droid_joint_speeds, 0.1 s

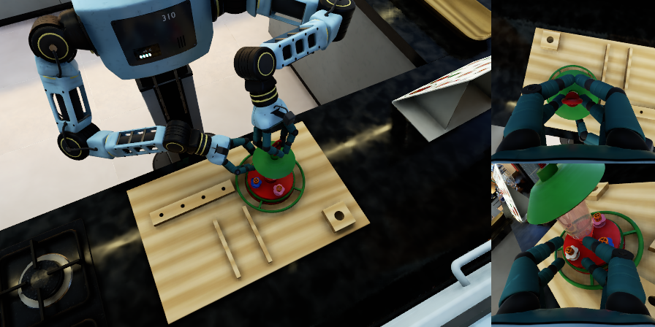R joints 22 20 -54 114 -151 44 -59, 439 119 99, 45 78 -44, 65 -62 -45, 25, tips 19 -21 131, 19 21 131, -19 21 131, -19 -21 131. L joints 88 48 -77 122 -117 95 -11, 502 164 229, 52 9 -85, 17 -99 0, 0, tips 18 9 128, 19 -5 127, -19 -19 131, -19 17 131. Torso joints 794. Base. Camera 805 -77 880, -41 20 -89, 42 91 1

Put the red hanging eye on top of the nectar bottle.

[0.00, 0.00, 0.00, 0.00, 0.00, 0.00, 0.00, 0.77, 0.000, 0.000, 0.000, 0.000, 0.000, 0.000, 0.000, 0.000, 0.000, 0.000, 0.000, 0.000, -0.03, -0.05, -0.04, -0.06, -0.05, -0.03, 0.00, 1.00, 0.000, 0.000, 0.000, 0.000, 0.000, 0.000, 0.000, 0.000, 0.000, 0.000, 0.000, 0.000, 0.000, 0.000, 0.000, 0.00]
